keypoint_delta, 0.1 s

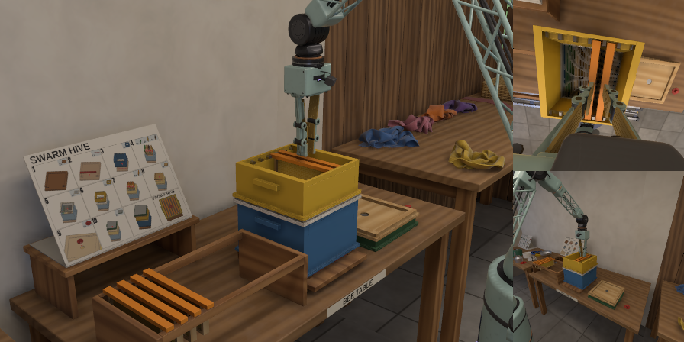R 141 515 1654, 0 100 0, 68 0 73, 25. Base. Camera 874, 0 34 94, 100 1 0

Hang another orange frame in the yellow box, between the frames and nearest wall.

R468484461501500500501500500
